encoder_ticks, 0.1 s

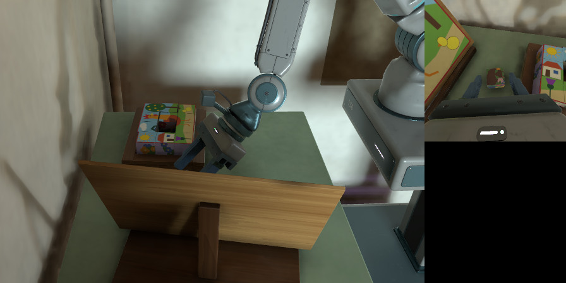R joints -2 40 27 121 36 -30 -40, 602 221 45, 68 20 -70, 29 -96 1, 62. Torso joints 400. Camera 614 898 612, -7 -81 -58, -100 7 3
2025,2507,2355,3419,2454,1708,1592,62,400

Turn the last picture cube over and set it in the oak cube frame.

2028,2531,2358,3418,2432,1688,1604,62,400
